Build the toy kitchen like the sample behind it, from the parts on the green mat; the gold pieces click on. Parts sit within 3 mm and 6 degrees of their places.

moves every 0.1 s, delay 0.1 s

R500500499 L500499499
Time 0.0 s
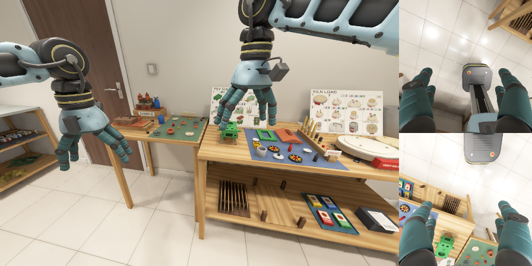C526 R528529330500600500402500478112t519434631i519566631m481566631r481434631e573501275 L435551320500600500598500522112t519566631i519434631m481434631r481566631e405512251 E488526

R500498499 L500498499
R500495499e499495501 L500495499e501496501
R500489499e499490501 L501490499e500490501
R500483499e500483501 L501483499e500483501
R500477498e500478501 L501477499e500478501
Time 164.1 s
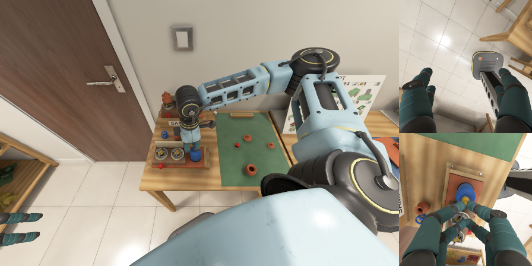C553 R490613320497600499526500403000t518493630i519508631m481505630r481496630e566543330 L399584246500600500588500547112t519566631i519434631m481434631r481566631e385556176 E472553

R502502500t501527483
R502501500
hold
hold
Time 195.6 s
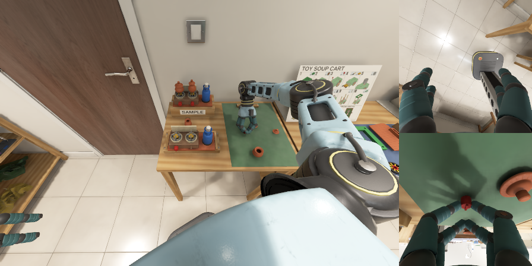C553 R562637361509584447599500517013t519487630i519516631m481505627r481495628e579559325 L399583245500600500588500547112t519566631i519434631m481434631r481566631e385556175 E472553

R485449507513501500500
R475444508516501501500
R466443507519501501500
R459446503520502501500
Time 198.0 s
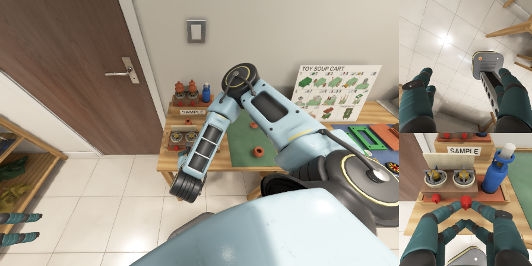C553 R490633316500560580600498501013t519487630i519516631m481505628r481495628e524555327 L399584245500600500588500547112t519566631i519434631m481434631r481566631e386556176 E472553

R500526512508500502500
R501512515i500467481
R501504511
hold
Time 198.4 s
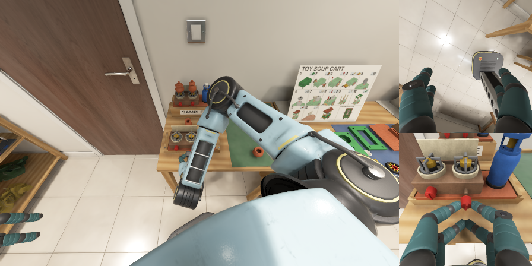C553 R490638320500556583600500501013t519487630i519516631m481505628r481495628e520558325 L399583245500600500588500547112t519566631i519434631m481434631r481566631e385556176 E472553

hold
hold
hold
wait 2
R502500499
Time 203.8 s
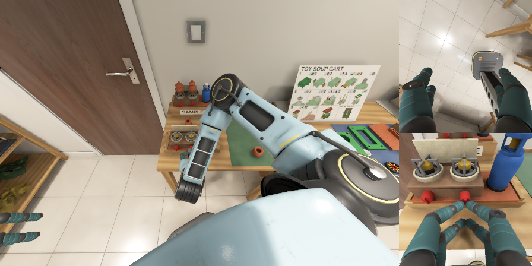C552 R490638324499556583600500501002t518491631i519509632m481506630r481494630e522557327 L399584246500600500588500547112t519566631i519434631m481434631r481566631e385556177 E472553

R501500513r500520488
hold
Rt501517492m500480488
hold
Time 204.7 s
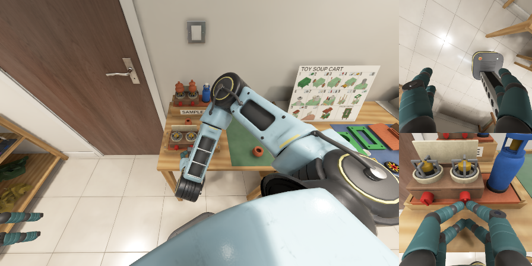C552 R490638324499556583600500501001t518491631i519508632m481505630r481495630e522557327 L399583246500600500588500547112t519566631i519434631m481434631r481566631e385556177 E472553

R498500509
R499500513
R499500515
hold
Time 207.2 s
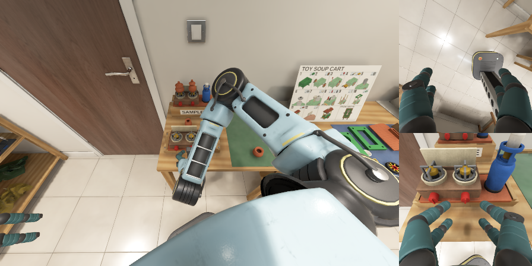C553 R490629320500562579600500501052t519466631i519534631m481534631r481466631e528548329 L399584245500600500588500547112t519566631i519434631m481434631r481566631e386556176 E472553

R515442534489500500500
R520443537488500500500
R526446538487500500500
R531450539487500501500
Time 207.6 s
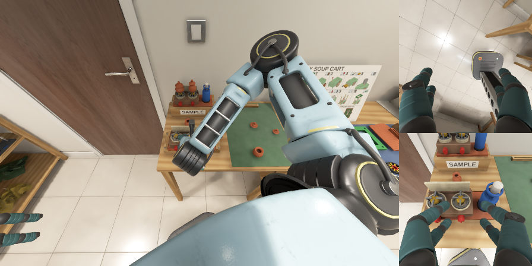C553 R496607333500573568600499501053t519465631i519534631m481535631r481465631e555532329 L399584245500600500588500547112t519566631i519434631m481434631r481566631e385557175 E472553

R537455538486500501500
R544461537486500500500
R552469533486500500500
R558478528486500500500
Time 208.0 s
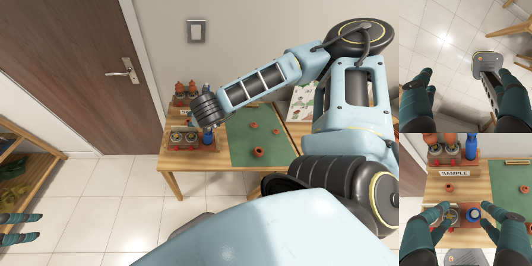C553 R509594345499584555600500501053t519465631i519534631m481535631r481465631e585532320 L399584245500600500588500547112t519566631i519434631m481434631r481566631e385557176 E472553

R564489521486500500500
R567498514486501499500
R568509505486501499500
R567518497485501499500
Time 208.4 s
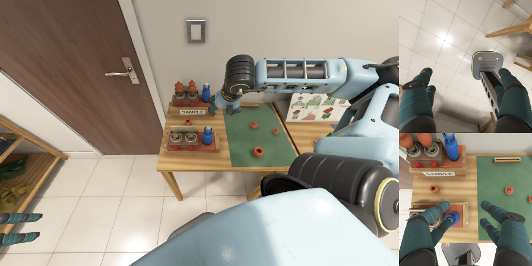C553 R530592351499592540600501501053t519465631i519535631m481535631r481465631e604547305 L398583245500600500588500547112t519566631i519434631m481434631r481566631e385556176 E472553

R564526489485500499500
R560532483485500498500
R556537478486500498500
R552541475486501498500e512530453
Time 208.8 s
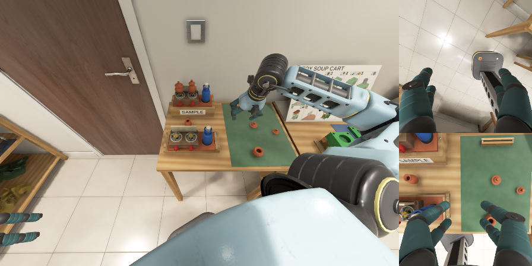C553 R548600347498597526600502502053t519465631i519535631m481535631r481465631e612561289 L398583245500600500588500547112t519566631i519434631m481434631r481566631e385556176 E472553

R547545471487501498500e508527453
R542548469487501498500e505521457
R535551469488500498500
R529551471489500499500e504499471
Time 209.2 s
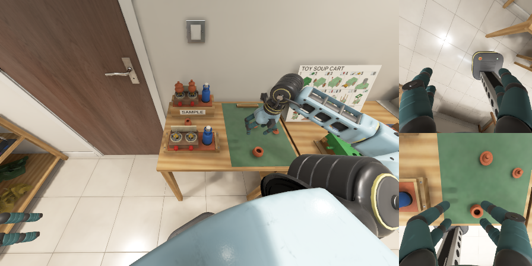C553 R565617337499600509600501501053t519465631i519535631m481535631r481465631e615569274 L398583246500600500588500547112t519566631i519434631m481434631r481566631e385556176 E472553

R521546477491500499500e504491483
R514538484493500499500e504487494
R507524491e502490501
hold
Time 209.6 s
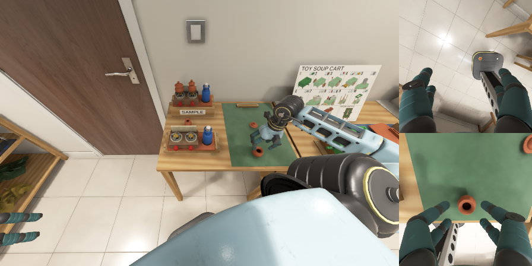C553 R571631331500600500600500501053t519465631i519535631m481535631r481465631e616566270 L398583246500600500588500547112t519566631i519434631m481434631r481566631e385556176 E472553

R500503498
hold
hold
hold
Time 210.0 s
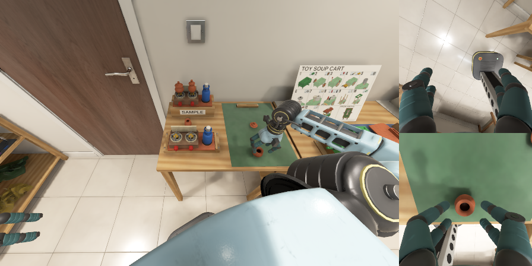C553 R571632330500600500600500501053t519465631i519535631m481535631r481465631e616566270 L398584245500600500588500547112t519566631i519434631m481434631r481566631e385556176 E472553

hold
hold
R499500500
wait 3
R500511500e501492506
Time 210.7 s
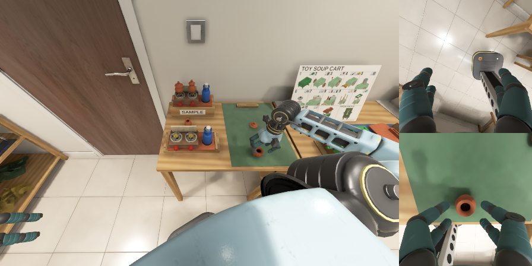C553 R570632330500600500600500501053t519465631i519535631m481535631r481465631e616566270 L398583246500600500588500547112t519566631i519434631m481434631r481566631e385556176 E472553

R500523500e502483513
R500529500e501482517
R500526500500501501500e500484516
R500516500e500491509
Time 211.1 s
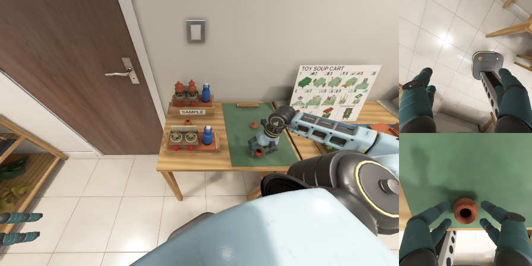C553 R570641331500600499600500500053t519465631i519535631m481535631r481465631e616561275 L398584245500600500588500547112t519566631i519434631m481434631r481566631e385556176 E472553

Re500494505
hold
hold
hold
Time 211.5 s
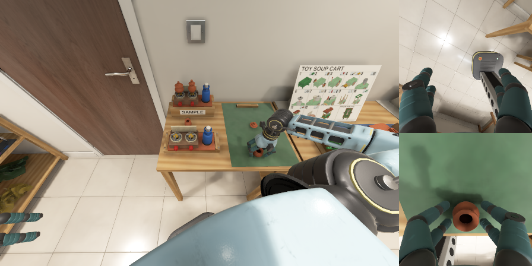C553 R570642331499600500600501500053t519465631i519535631m481535631r481465631e616559276 L398584246500600500588500547112t519566631i519434631m481434631r481566631e385556176 E472553

Rt500506500i500494500m500494500r500506500
R501500499t500512500i500488500m500488500r500512500
Rt500512500i500488500m500488500r500512500
Rt500512500i500488500m500488500r500512500e500496502
R500500499t500502499i500496499m500496499r500504499
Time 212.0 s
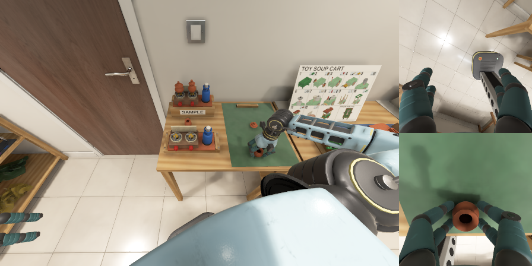C553 R570642331499600500600501500033t519476631i519525631m481526631r481474632e616559276 L398584245500600500588500547112t519566631i519434631m481434631r481566631e385556176 E472553

Rt500504498i500492497m500491497r500508497
R500498499
R499484499m500492498
R497467499i500494498
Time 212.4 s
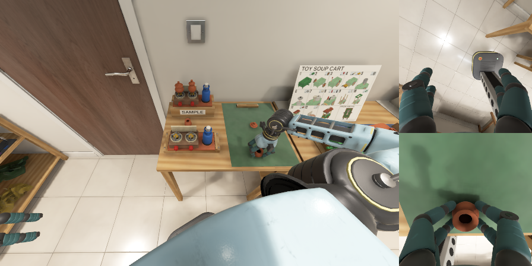C553 R570641330499600500600501500031t519476630i519524631m481525631r481475631e616558276 L398583245500600500588500547112t519566631i519434631m481434631r481566631e385556176 E472553

R490450500
R483441501
R472438503
R463441504
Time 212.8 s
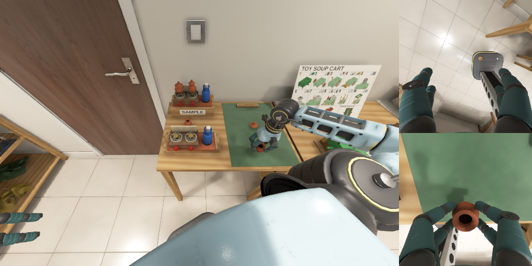C553 R567626331499600500600501500031t519476630i519524631m481525631r481475631e617557275 L398583246500600500588500547112t519566631i519434631m481434631r481566631e385556176 E472553

R453447505
R446453505
R440460505
R436466506
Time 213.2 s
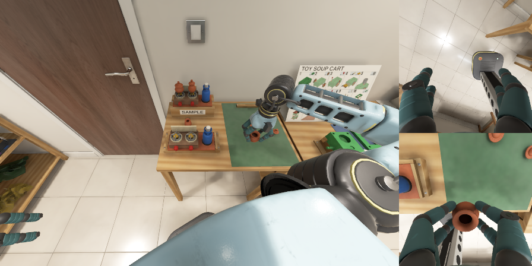C553 R549607333500600500600500500031t519476630i519524630m481525631r481475631e612554291 L398583245500600500588500547112t519566631i519434631m481434631r481566631e385556176 E472553

R434473506
R431478507
R430483506e449475556
R429488506
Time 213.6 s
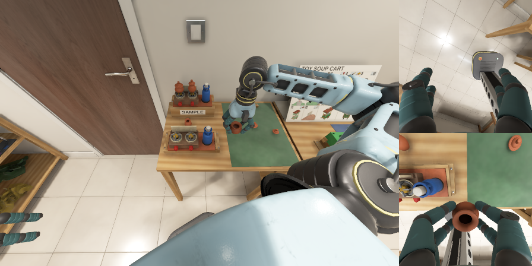C553 R529600335500600500600500500031t519476630i519524630m481525631r481475631e599547312 L398584245500600500588500547112t519566631i519434631m481434631r481566631e385556176 E472553

R429492507
R428496507
R428502507
R428506507501499501500
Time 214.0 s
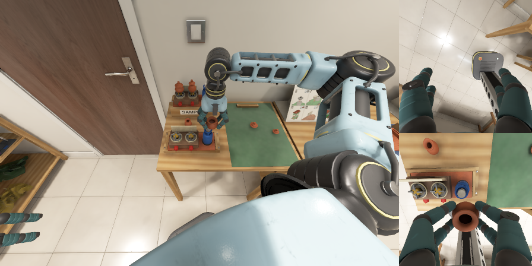C553 R502597338501600499600499500031t519476630i519524630m481525631r481475631e578540325 L399583245500600500588500547112t519566631i519434631m481434631r481566631e385556176 E472553

R430513507
R432519506e431502515
R441529505e441506509
R453537504
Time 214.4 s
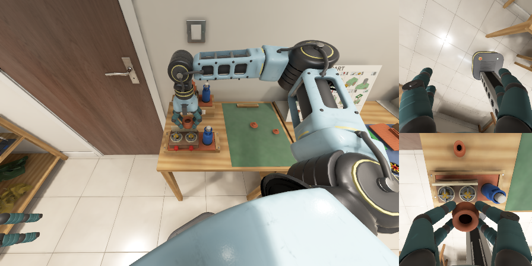C553 R482602340501600499600499501031t519476630i519524630m481525631r481475631e555540331 L399584245500600500588500547112t519566631i519434631m481434631r481566631e385556175 E472553

R471537503
R486532502
R496521501
hold
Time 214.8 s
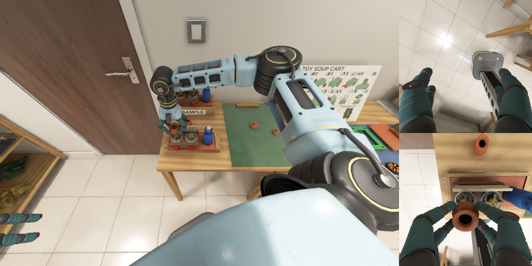C553 R472613341501600500600499501031t519476630i519524630m481525631r481475631e547545332 L399584245500600500588500547112t519566631i519434631m481434631r481566631e386556175 E472553

hold
hold
hold
hold
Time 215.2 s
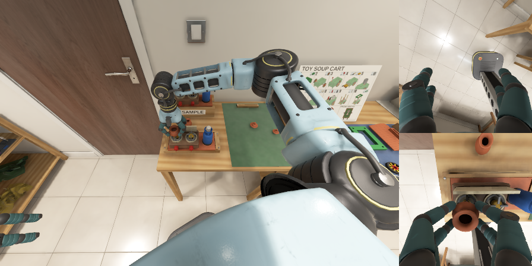C553 R472615341500600500600500501031t519476630i519524630m481525631r481475631e547545332 L399583245500600500588500547112t519566631i519434631m481434631r481566631e385557175 E472553

hold
R503499500
hold
hold
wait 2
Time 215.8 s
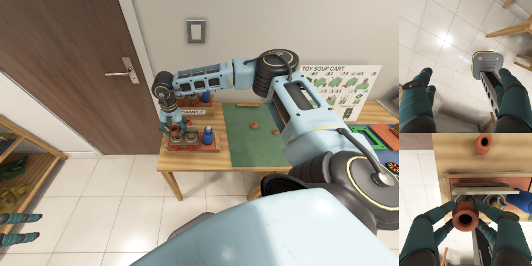C553 R472615341500600500600500501031t519476630i519524630m481525631r481475631e547545332 L399583245500600500588500547112t519566631i519434631m481434631r481566631e385557175 E472553

R502502500498500500500
R502504500497500500500
R502506500
R502506500
hold
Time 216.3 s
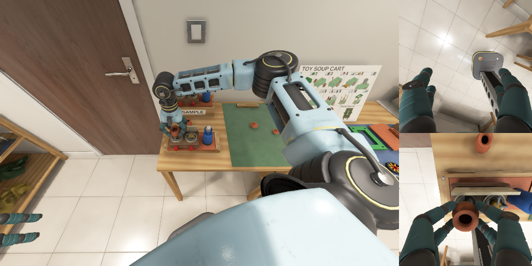C553 R472617341500600497600500501031t519476630i519524630m481525631r481475631e547546332 L399583245500600500588500547112t519566631i519434631m481434631r481566631e385557175 E472553

R501502500
hold
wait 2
R501500499t500502500i500497500m500496499r500504500
R501501499t500499500i500500501m500499500r500499500
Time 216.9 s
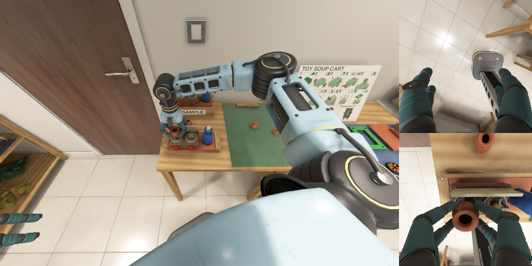C553 R472617341500600497600500501031t519476630i519524630m481525631r481475631e547547332 L399583245500600500588500547112t519566631i519434631m481434631r481566631e385556175 E472553

Rt500498500i500502500m500502500r500498500
R502499499t500496500i500504500m500504500r500496500
R502490499t500493500i500507500m500507500r500494500
R502478500t500493500r500494500
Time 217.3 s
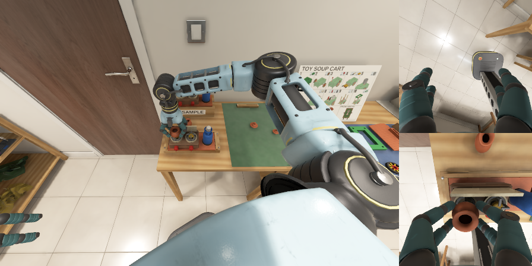C553 R473617341500600497600500501037t519473631i519527631m481528631r481472631e547546332 L399583245500600500588500547112t519566631i519434631m481434631r481566631e385556175 E472553

R502467503t500496500m500504500r500497500
R503463508m500501500
R508471522
R513484537
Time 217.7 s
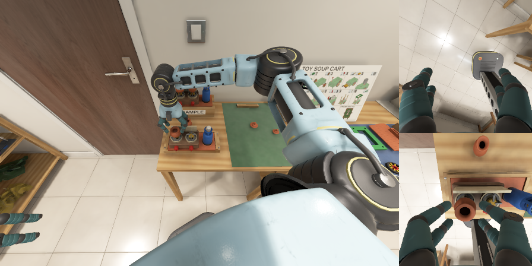C553 R473607343500600498600500501047t519468631i519532631m481532631r481468631e549542332 L399583245500600500588500547112t519566631i519434631m481434631r481566631e385557175 E472553

R517500549
R519514555501501500500
R520525555502500500500
R519534552
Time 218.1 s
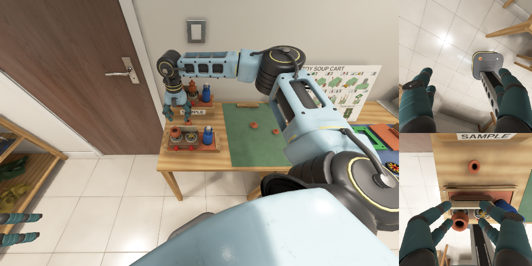C553 R479608361500600497600500501047t519468631i519532631m481532631r481468631e549545332 L399583245500600500588500547112t519566631i519434631m481434631r481566631e385557175 E472553

R516542545503500500500
R513548536
R509546523
R505539512
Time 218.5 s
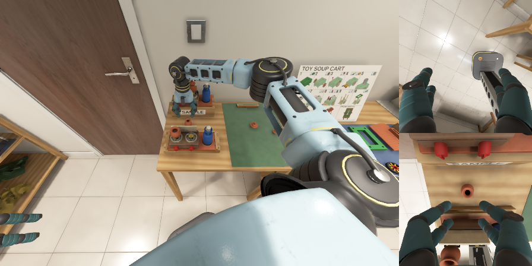C553 R483621374500600498600500501048t519468631i519532631m481532631r481468631e545553332 L399583245500600500588500547112t519566631i519434631m481434631r481566631e385557175 E472553

R503525504
hold
hold
hold
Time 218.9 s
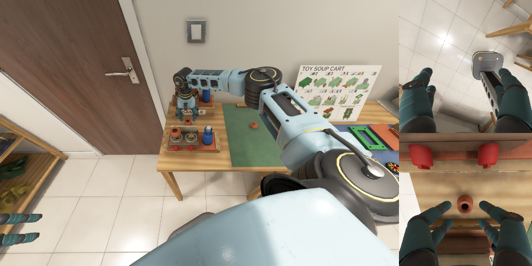C553 R483629376500600500600500501048t519468631i519532631m481532631r481468631e544556332 L399583245500600500588500547112t519566631i519434631m481434631r481566631e385557175 E472553

hold
hold
R500509500i500498500m500498500r500501500
R500518500t500501501i500499500m500499500
R500526500
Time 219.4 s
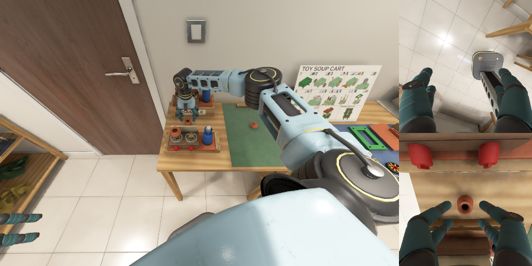C553 R483632376500600500600500501047t519468631i519531631m481531631r481469631e543557332 L399583245500600500588500547112t519566631i519434631m481434631r481566631e385557175 E472553

R501527500
R501524499
R501518499
R501511499
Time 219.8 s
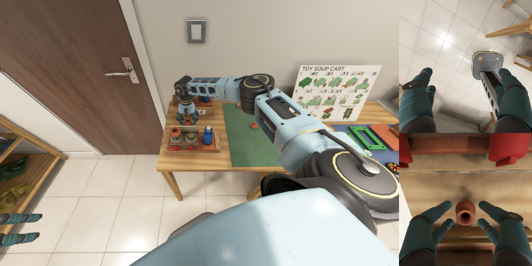C553 R483640376500600499600500501046t519469631i519531631m481531631r481469631e540561331 L399583245500600500588500547112t519566631i519434631m481434631r481566631e385557175 E472553

hold
hold
hold
hold
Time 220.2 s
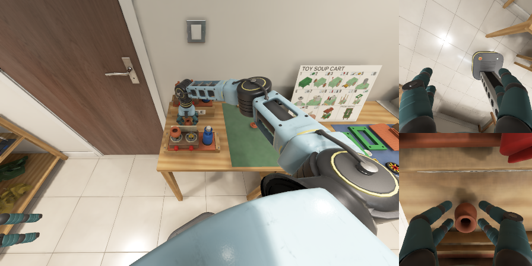C553 R483642376500600500600500501046t519469631i519531631m481531631r481469631e540562331 L399583245500600500588500547112t519566631i519434631m481434631r481566631e385557175 E472553

Rt500512500i500488500m500488500r500512500
hold
Rt500513500i500488500m500488500r500512500
Ri500489500m500489500r500511500
Rt499502500i500499500m500499500r500501500
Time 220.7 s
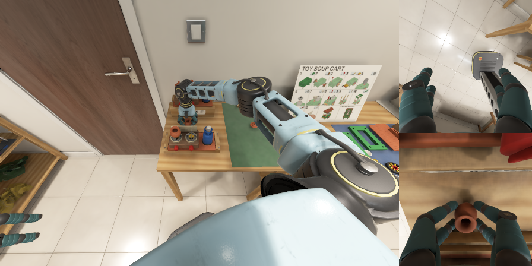C553 R483642376500600500600500501024t519481632i519521632m481521632r481480631e540562331 L399583245500600500588500547112t519566631i519434631m481434631r481566631e385557175 E472553

Rt499504498i500494498m500494498r500505498
Rt500507497i500491496m500491496r500508496
hold
R501492499t500506498
